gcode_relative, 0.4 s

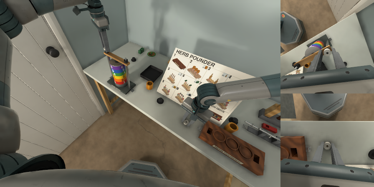R 431 -212 15, 0 0 -100, 62 79 0, 26. L 717 298 262, 0 0 -100, 77 63 0, 37. Base. Head 8 52. Camera 130 11 625, 61 9 -79, 14 -99 0

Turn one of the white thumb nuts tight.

T1 G91 G1 X0.0 Y0.0 Z0.0 A0.0 B0.0 C0.0 S20.9
T2 G91 G1 X0.0 Y0.0 Z0.0 A0.0 B0.0 C-2.6 S20.0
